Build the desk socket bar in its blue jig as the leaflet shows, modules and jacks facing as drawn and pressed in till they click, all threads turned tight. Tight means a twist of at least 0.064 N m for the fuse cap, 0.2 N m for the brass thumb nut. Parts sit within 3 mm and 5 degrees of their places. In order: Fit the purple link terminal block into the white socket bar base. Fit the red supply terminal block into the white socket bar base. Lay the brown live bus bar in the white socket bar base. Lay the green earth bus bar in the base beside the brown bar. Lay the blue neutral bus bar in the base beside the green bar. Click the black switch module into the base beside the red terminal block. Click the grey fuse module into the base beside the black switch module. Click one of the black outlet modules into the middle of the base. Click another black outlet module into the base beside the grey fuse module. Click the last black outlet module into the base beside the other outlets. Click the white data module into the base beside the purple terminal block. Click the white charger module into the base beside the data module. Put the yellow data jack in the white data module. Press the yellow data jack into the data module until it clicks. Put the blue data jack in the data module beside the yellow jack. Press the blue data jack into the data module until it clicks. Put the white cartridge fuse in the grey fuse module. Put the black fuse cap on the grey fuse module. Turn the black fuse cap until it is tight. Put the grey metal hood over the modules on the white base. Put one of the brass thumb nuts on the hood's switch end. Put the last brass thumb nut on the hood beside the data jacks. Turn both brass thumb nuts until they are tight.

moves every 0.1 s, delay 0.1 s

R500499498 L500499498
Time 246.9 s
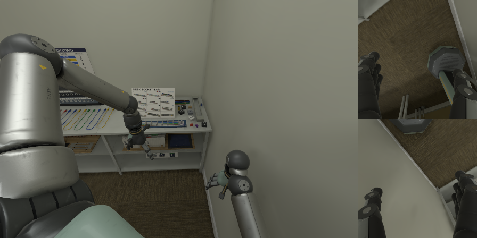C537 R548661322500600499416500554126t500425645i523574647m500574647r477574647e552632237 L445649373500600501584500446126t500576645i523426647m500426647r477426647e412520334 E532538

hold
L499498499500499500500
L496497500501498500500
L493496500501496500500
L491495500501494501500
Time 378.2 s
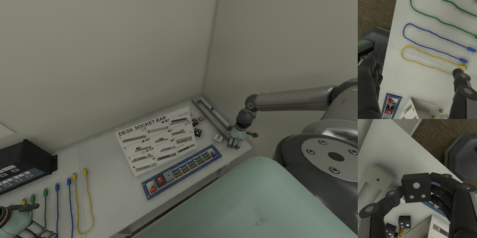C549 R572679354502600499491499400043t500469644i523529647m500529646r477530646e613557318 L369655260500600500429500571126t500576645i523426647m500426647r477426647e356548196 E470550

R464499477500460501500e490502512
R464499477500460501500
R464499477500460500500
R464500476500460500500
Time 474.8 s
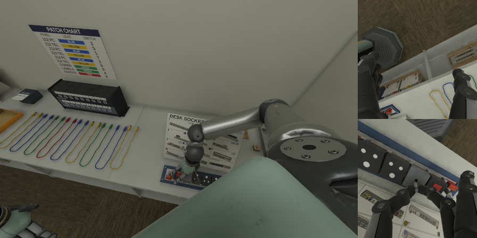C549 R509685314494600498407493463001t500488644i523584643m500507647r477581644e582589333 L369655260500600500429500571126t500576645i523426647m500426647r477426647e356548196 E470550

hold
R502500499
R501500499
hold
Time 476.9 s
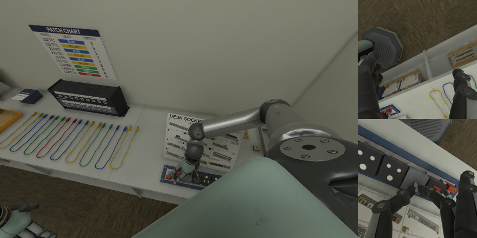C549 R509687314492599491407489464001t500488644i523584643m500507647r477581644e583588332 L369655260500600500429500571126t500576645i523426647m500426647r477426647e356548196 E470550

hold
R501501500
R501503501500499501500
R501503501
R501502500
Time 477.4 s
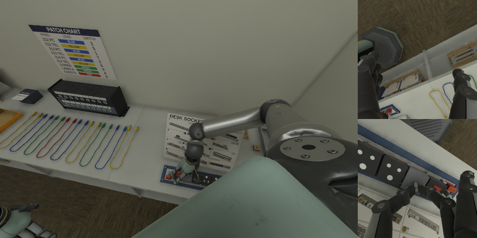C549 R509688314491599491408489463001t500488644i523584643m500507647r477581644e583588332 L369655260500600500429500571126t500576645i523426647m500426647r477426647e356548196 E470550

R501502499
R501502499
hold
hold
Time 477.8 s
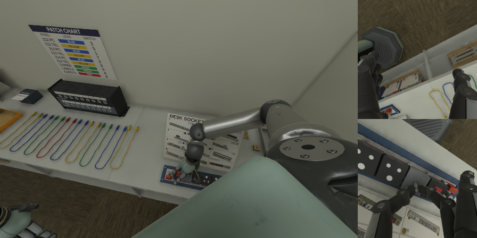C549 R509688314491599491408489463001t500488644i523584643m500507647r477581644e583589332 L369655260500600500429500571126t500576645i523426647m500426647r477426647e356548196 E470550

hold
R501503499
R501507499
R501508500
R500507500
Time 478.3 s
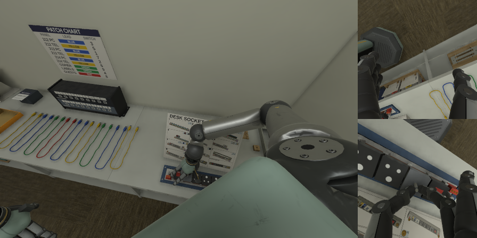C549 R509691314492599491408489463001t500488644i523584643m500507647r477581644e583590331 L369655260500600500429500571126t500576645i523426647m500426647r477426647e356548196 E470550

R500504499
hold
hold
R500501499t500503499i500503498m500494498
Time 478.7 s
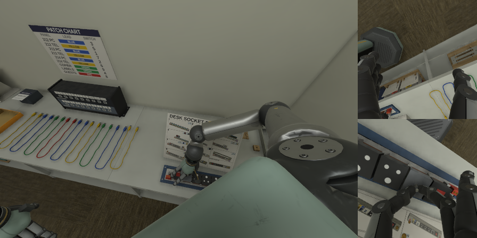C549 R509692314492599491408489463001t500489644i523584643m500507647r477581644e582590331 L369655260500600500429500571126t500576645i523426647m500426647r477426647e356548196 E470550

R500500499t500499500i500501500m500499500
Rm500501500
R500499499t500499500
Rt500499500m500501499
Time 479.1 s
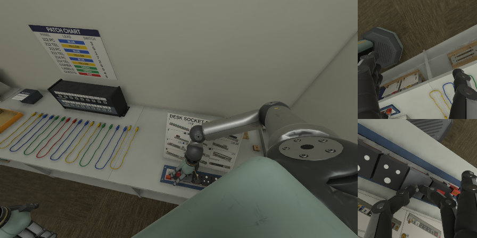C549 R509692314492599491408489463004t500488644i523584643m500509647r477581644e582590331 L369655260500600500429500571126t500576645i523426647m500426647r477426647e356548196 E470550

R501499500t500498500m500501499r500501499
Rt500494500i500504497m500506499r500505497
Rt500493500i500511493m500506499r500513492
Rt500495500m500505500r500513492
